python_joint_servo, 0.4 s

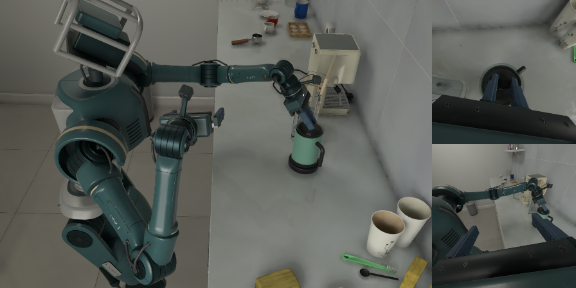R joints 54 47 8 123 -59 89 -13, 322 -181 414, 19 93 -31, 97 -15 17, 110. L joints 78 20 -56 67 -125 78 17, 688 115 183, 55 -20 -81, -36 -93 -1, 24. Torso joints 426. Base. Camera 375 -1028 986, -1 79 -62, 100 1 1
right.servo_j([0.944, 0.814, 0.138, 2.146, -1.032, 1.549, -0.230])
right.gripper.move(0.110)
left.servo_j([1.354, 0.343, -0.971, 1.162, -2.187, 1.359, 0.290])
left.gripper.move(0.024)
torso.move(0.426)
base.move(0.000, 0.000, 0.000)

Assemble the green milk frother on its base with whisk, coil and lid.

right.servo_j([0.943, 0.814, 0.138, 2.145, -1.033, 1.549, -0.231])
left.servo_j([1.297, 0.388, -0.969, 1.259, -2.231, 1.291, 0.342])
left.gripper.move(0.000)
